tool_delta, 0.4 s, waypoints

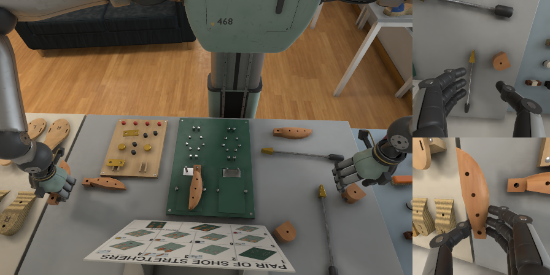R -499 717 291, -29 96 1, 96 29 -2, 18, tips 0 -20 144, 23 20 147, 0 16 147, -23 14 146. L 405 639 280, -1 100 0, 100 1 -5, 55, tips 0 37 145, 23 -35 146, 0 -36 147, -23 -35 146. Base. Camera 775, -2 82 57, 100 2 0

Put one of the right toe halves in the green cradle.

R512544441492499448485t500527488i500483494m500483493r500483493 L500500500500500500501t500501500i500501500m500499500r500501500 B500500500
